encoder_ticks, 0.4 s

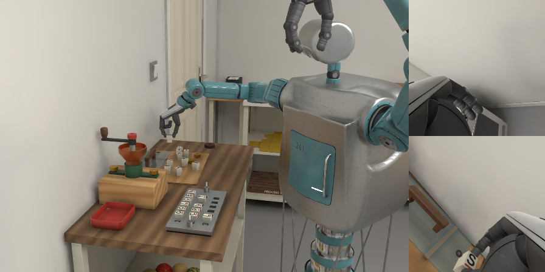R joints 123 117 -108 108 65 -63 26, 343 -631 955, 0 0 -100, 85 -52 0, 9, tips 15 29 124, 16 63 125, 6 44 67. L joints 147 41 -74 69 -90 115 -150, 451 300 1406, 0 0 -100, -100 0 0, 45, tips 15 -17 124, 21 -77 125, 4 -77 125. Torso joints 278. Base. Camera 985 899 1471, -45 -84 -30, -89 47 1
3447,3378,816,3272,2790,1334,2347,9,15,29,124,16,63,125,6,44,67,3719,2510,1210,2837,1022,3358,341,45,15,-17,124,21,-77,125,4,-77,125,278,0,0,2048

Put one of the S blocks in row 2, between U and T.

3430,3289,795,3461,2677,1226,2662,0,16,42,120,18,52,121,6,44,64,3722,2508,1211,2832,1021,3360,338,45,15,-17,124,21,-76,125,4,-77,125,277,0,0,2048
